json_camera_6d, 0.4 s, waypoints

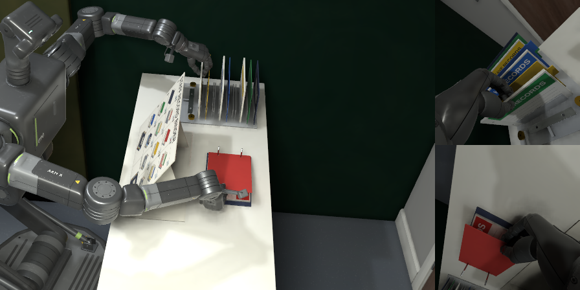R 17 140 1821, 22 -36 91, -11 91 39, 0, tips 16 40 124, 25 51 126, 6 51 126, -10 43 56, -22 41 51. L -60 -269 2096, 9 57 81, -100 5 8, 0, tips 15 -40 124, 25 -55 126, 7 -56 125, -10 -40 63, -21 -39 57. Base. Camera 1383, 9 -73 -68
{"right": {"position": [0.017, 0.140, 1.821], "rotation": [0.969, 0.188, -0.159, -0.112, 0.912, 0.394], "gripper": 0.000, "thumb": [0.016, 0.040, 0.124], "index": [0.025, 0.051, 0.126], "middle": [0.006, 0.051, 0.126], "ring": [-0.010, 0.043, 0.056], "little": [-0.022, 0.041, 0.051]}, "left": {"position": [-0.060, -0.269, 2.096], "rotation": [-0.009, 0.817, -0.576, -0.996, 0.045, 0.081], "gripper": 0.000, "thumb": [0.015, -0.040, 0.124], "index": [0.025, -0.055, 0.126], "middle": [0.007, -0.056, 0.125], "ring": [-0.010, -0.040, 0.063], "little": [-0.021, -0.039, 0.057]}, "base": [0.000, 0.000, 0.000]}

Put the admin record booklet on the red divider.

{"right": {"position": [0.016, 0.142, 1.823], "rotation": [0.970, 0.185, -0.160, -0.111, 0.916, 0.387], "gripper": 0.000, "thumb": [0.018, 0.065, 0.113], "index": [0.020, 0.039, 0.121], "middle": [0.005, 0.040, 0.119], "ring": [-0.010, 0.043, 0.056], "little": [-0.021, 0.041, 0.051]}, "left": {"position": [-0.059, -0.279, 2.086], "rotation": [-0.028, 0.820, -0.571, -1.000, -0.019, 0.022], "gripper": 0.000, "thumb": [0.018, -0.064, 0.114], "index": [0.021, -0.043, 0.120], "middle": [0.006, -0.043, 0.119], "ring": [-0.010, -0.040, 0.059], "little": [-0.021, -0.040, 0.053]}, "base": [0.000, 0.000, 0.000]}
